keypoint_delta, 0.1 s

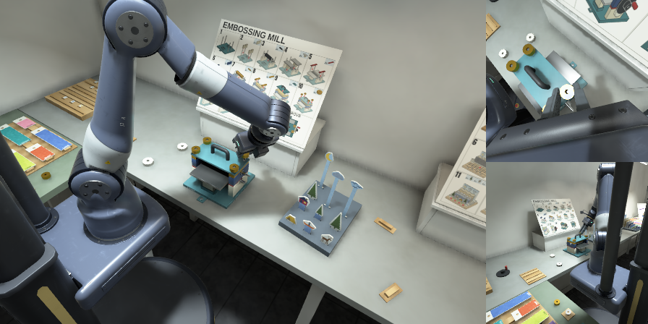R 36 570 685, -25 85 47, 88 0 47, 27. Base. Camera 702, 3 66 75, 100 -5 0

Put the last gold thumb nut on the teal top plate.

R500508500511501506491501495 B500500500
